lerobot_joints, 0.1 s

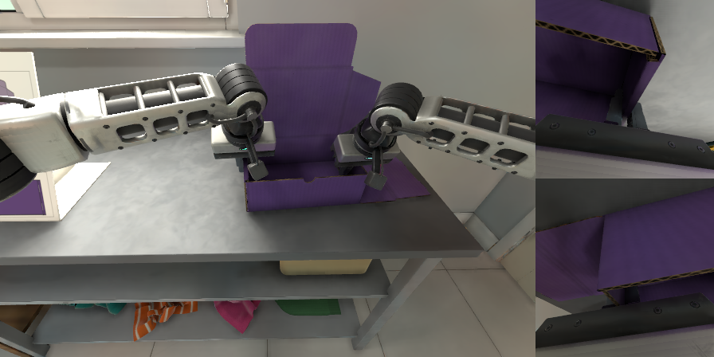R joints 76 57 -76 108 -116 79 -127, 514 -259 19, 42 -1 -91, 4 100 0, 3. L joints 91 8 -89 81 -113 83 -109, 537 -30 47, 42 -2 -91, 5 100 1, 9. Torso joints 221. Base. Head -9 40. Camera 123 -13 354, 76 -12 -64, -16 -99 0
{"right_j1.pos": 76.1, "right_j2.pos": 57.1, "right_j3.pos": -75.8, "right_j4.pos": 107.6, "right_j5.pos": -116.0, "right_j6.pos": 78.9, "right_j7.pos": -127.3, "right_grip.pos": 3, "left_j1.pos": 90.9, "left_j2.pos": 7.8, "left_j3.pos": -88.9, "left_j4.pos": 80.8, "left_j5.pos": -112.9, "left_j6.pos": 83.3, "left_j7.pos": -108.9, "left_grip.pos": 8, "t1.pos": 220.8, "forward.pos": 0.0, "left.pos": 0.0, "turn_left.pos": 0.0, "pan.pos": -9.0, "tilt.pos": 39.9}

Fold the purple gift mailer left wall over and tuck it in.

{"right_j1.pos": 75.5, "right_j2.pos": 57.1, "right_j3.pos": -76.2, "right_j4.pos": 107.3, "right_j5.pos": -116.1, "right_j6.pos": 78.2, "right_j7.pos": -127.8, "right_grip.pos": 0, "left_j1.pos": 90.9, "left_j2.pos": 7.7, "left_j3.pos": -88.9, "left_j4.pos": 80.7, "left_j5.pos": -112.8, "left_j6.pos": 83.3, "left_j7.pos": -109.0, "left_grip.pos": 0, "t1.pos": 220.4, "forward.pos": -0.1, "left.pos": 0.0, "turn_left.pos": 0.0, "pan.pos": -9.1, "tilt.pos": 39.9}
